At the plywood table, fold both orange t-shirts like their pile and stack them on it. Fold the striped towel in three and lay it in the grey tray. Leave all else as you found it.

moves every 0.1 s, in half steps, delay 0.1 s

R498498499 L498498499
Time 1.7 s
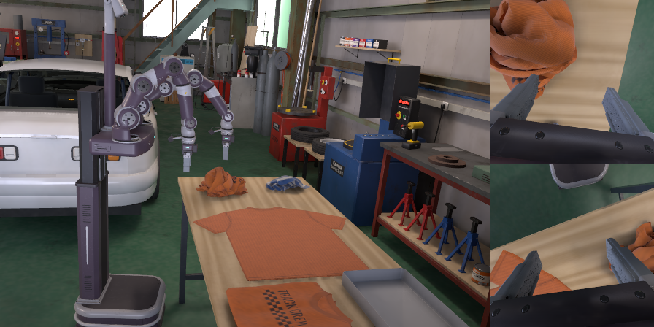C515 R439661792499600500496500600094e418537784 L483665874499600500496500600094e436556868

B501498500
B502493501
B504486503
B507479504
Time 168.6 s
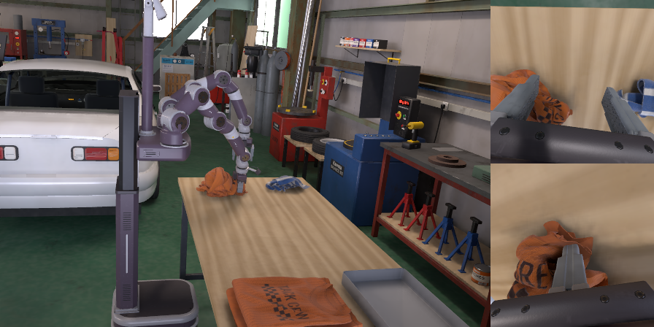C515 R507703839497597525508525404000e470597794 L508671888500600500600500505092e471555874

R497484497500500500516
R499480496
R500482494498504501511
R499488488494512500500
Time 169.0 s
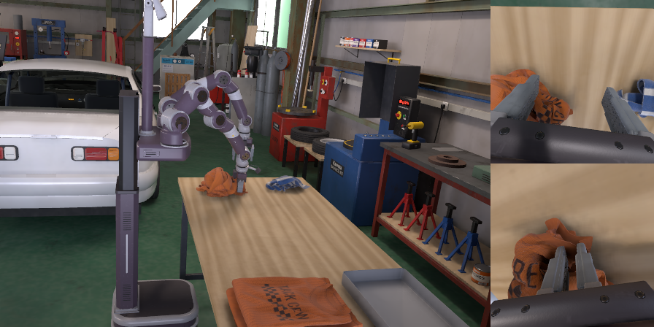C515 R506700839498597525508525404016e470595794 L508671888500600500600500505092e471555874

R495494483489518499511
R493496481485522500500
R493496481485522500504
R494500487490516501500
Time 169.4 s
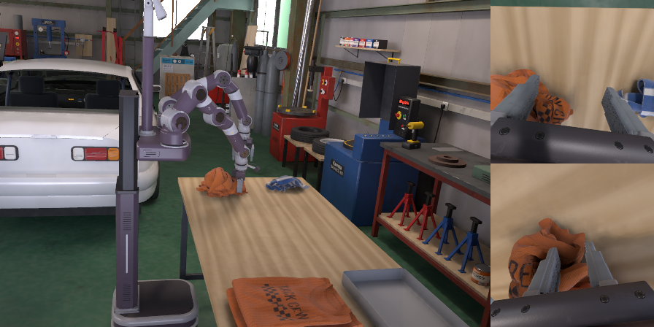C515 R506699836500598518496518402038e469592795 L508671888500600500600500505092e471555874

R498504492494510500500
R498514494
R497522497
R498520499
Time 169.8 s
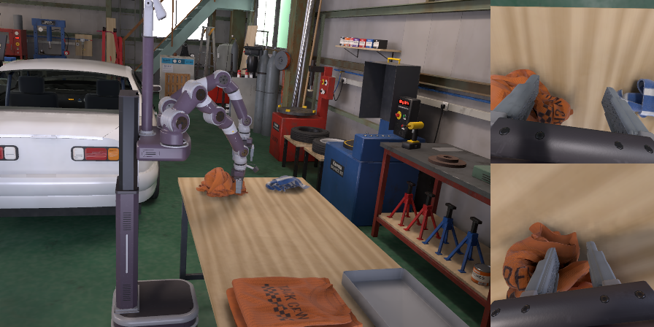C515 R505701834502599512487512402042e469592796 L508671888500600500600500505092e471555874

R500514500
R498508499
R498502499
hold
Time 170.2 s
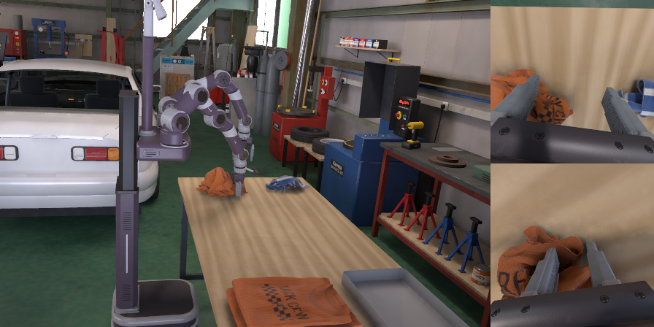C515 R505704834502599512487513402042e470595797 L508671888500600500600500505092e471555874

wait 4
R499500498
R499502498
R498502499
hold
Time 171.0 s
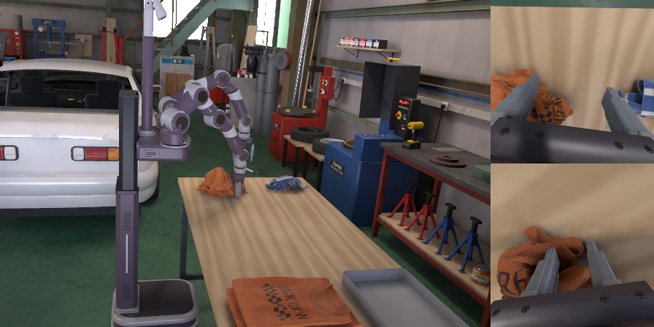C515 R505705834502599513487513402042e470595797 L508671888500600500600500505092e471555874

R498500499
R499502498
hold
hold
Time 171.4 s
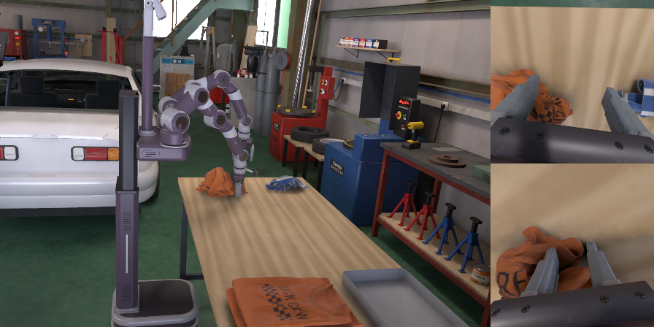C515 R505705834502599513487513402042e470595797 L508671888500600500600500505092e471555874

R498500499
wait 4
R498502499
hold
R498504499500500500497
R498504501
R499502502502500499495
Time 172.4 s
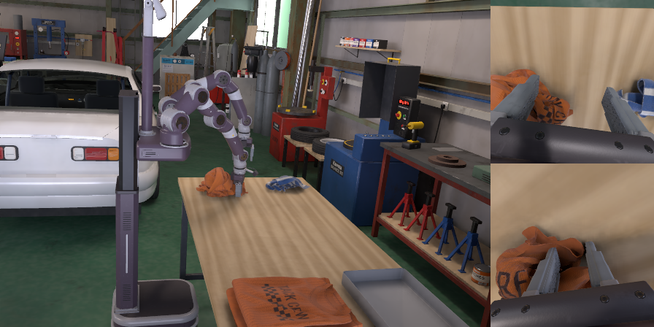C515 R505705834502599513487513402039e470596797 L508671888500600500600500505092e471555874

R499502504
R499502502504500501497
R499502504
R499502504504500499496
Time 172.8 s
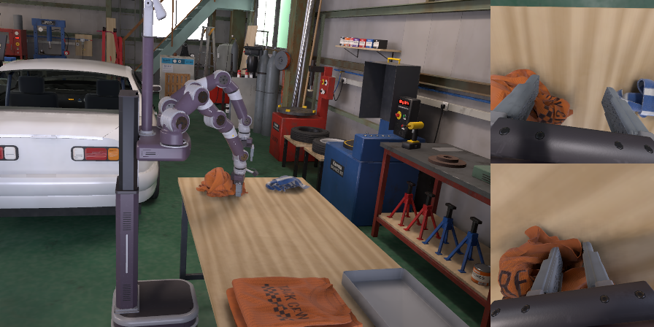C515 R506705835501599515488515402032e470596797 L508671888500600500600500505092e471555874

R499504504506500498500
R499502504506500498495
R499502504508500498500
R499502504508502500495
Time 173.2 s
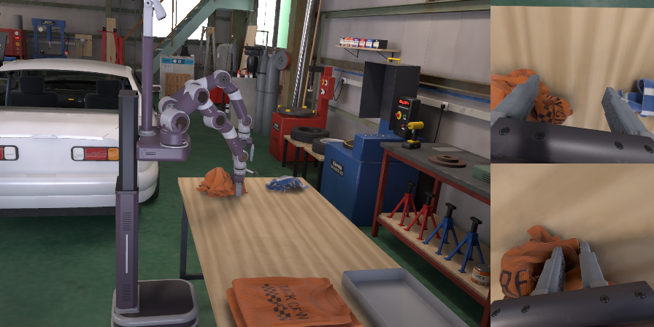C515 R506705836502598518488518402024e470596796 L508671887500600500600500505092e471555874

R499502504510502499500
R499502504510500499496
R500502506508500498500
R500502506506500498495
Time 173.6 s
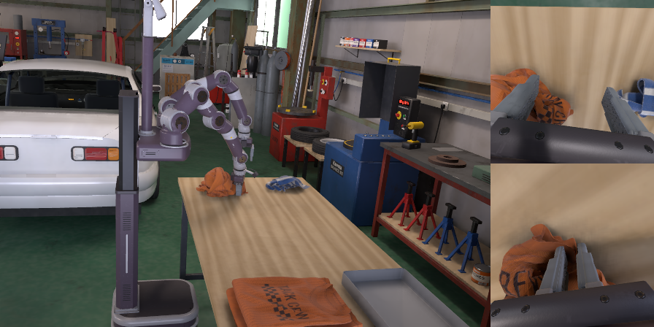C515 R506705836502597523488523404018e469596794 L508671888500600500600500505092e471555874

hold
R499500504502500499496
R500500506
R499498504502500499494
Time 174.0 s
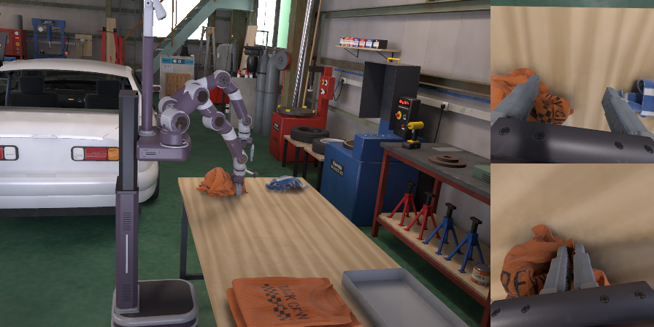C515 R506705838503597526488526404011e469597794 L508671888500600500600500505092e471555874

R499500504502500499494
R497502503
hold
hold
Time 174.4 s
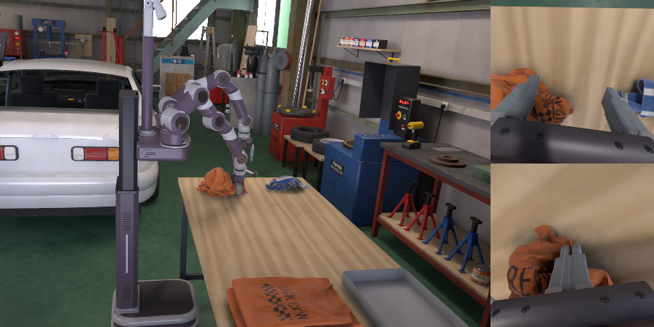C515 R506705839503596526488527404003e469597794 L508671888500600500600500505092e471555874

R498502499
hold
R498502499
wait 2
R497486497
R498468494
R501454489496506501500
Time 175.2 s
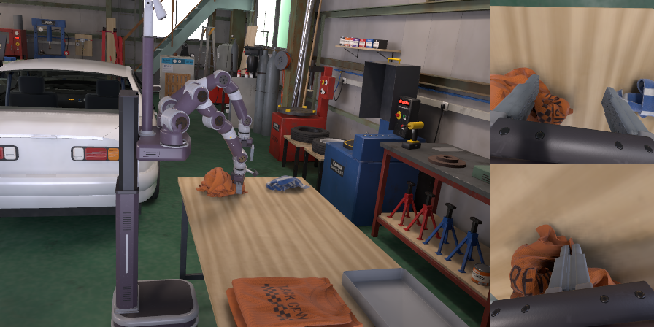C515 R506703839503596526488527404003e468596794 L508671888500600500600500505092e471555874

R500450485492510502500
R500450485487516504500
R500454485483520505500
R502458487483522505500
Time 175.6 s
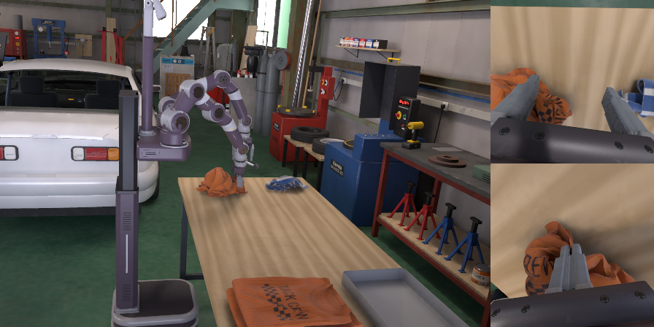C515 R506693836504598519478520404003e468587794 L508671888500600500600500505092e471555874

R502462487483524505500 L499498498
R500466485483524505500
R498472486483522505500
R499480488485518504500
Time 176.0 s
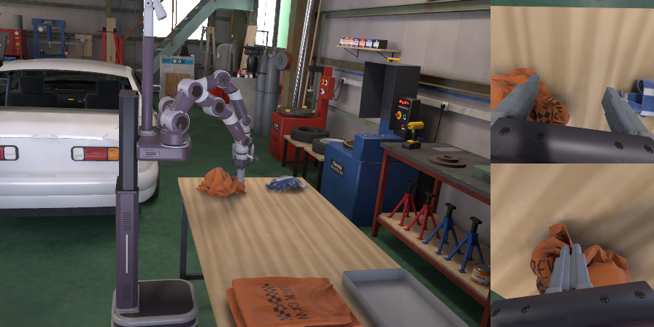C515 R507685833502600506461507408003e468581796 L508671888500600500600500505092e471555874

R499488490490514503500
R498494494494506502500
hold
hold
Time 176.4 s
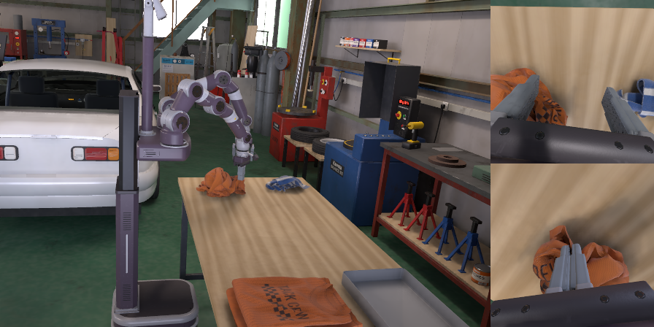C515 R507683832500600499454499411003e468579797 L508671888500600500600500505092e471555874

hold
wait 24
R499496498 L498494499
R499488498e501492498 L498486499e500490500
R498474499e501478498 L498474499e502478501
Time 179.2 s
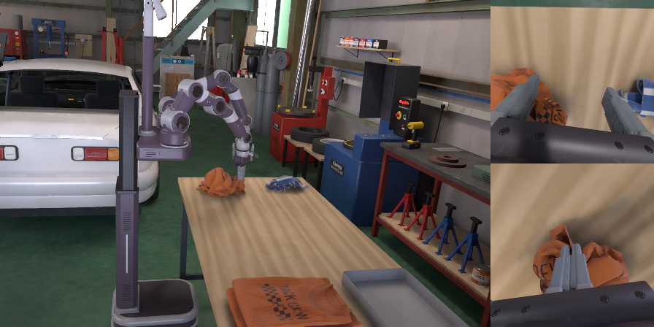C515 R507683832500600499454499411003e468579797 L508670888500600500600500505092e471555874

R498460499e502466499 L499462496e502464501
R498450499e502456499 L499452496e500456500
R499444496e499450498 L498444499e496450499
R499450496e501454498 L498448499e498454501
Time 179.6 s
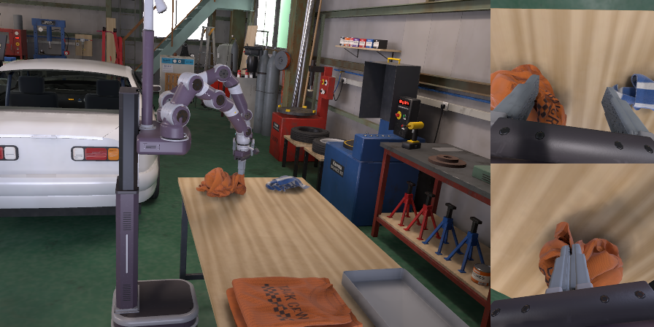C515 R507674832500600499454500411003e468572797 L508661888500600500600500505092e471547874

R498454499e502458499 L499452498e500458500
R498456499e502460501 L499456498e500460500
R499460498e502462501 L499460498e502462501
R499458498e502460499 L498458499e502460501
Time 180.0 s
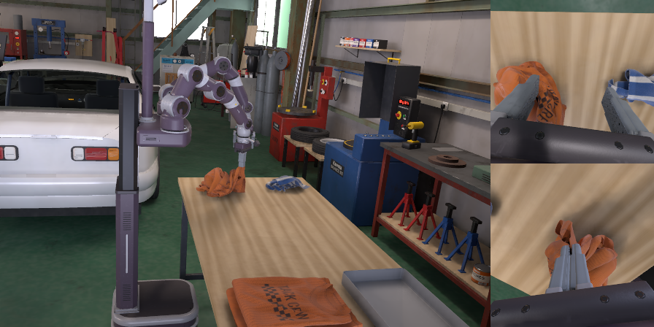C515 R507664832500600499454499411003e468562797 L508651888500600500600500505092e470537874

R498454499e502458499 L498456499e500458500
R497458497e502460499 L497458497e500462500
R497460497e502464499 L499460496e500464500
R499460498e502464499 L499460498e500464500
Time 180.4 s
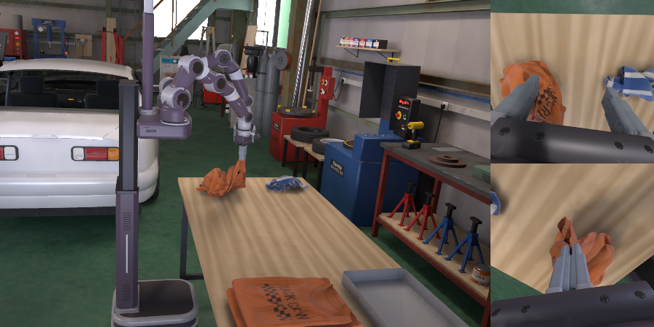C515 R507655832500600499454499411003e468553797 L508642888500600500600500505092e470528874

R499462498e502466501 L499462498e501466502
R498468499e502470501 L498468499e502470501
R498478499e505476503 L498478499e507476502
hold
